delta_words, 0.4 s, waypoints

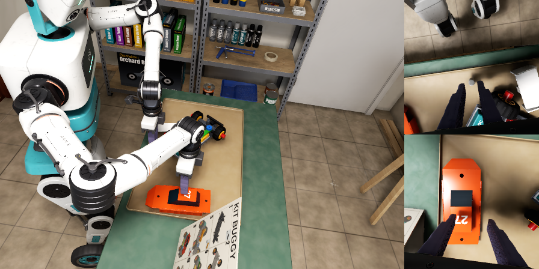R 23 802 544, 2 100 2, 18 -2 98, 64. L -115 838 745, 0 100 0, 12 0 99, 25. Base. Camera 901, 7 72 69, 100 -9 0

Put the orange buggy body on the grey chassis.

R left 7 down 13 near 22 tipnear 1 ccw 8 tipleft 1 L up 1 tipaway 0 B500500500
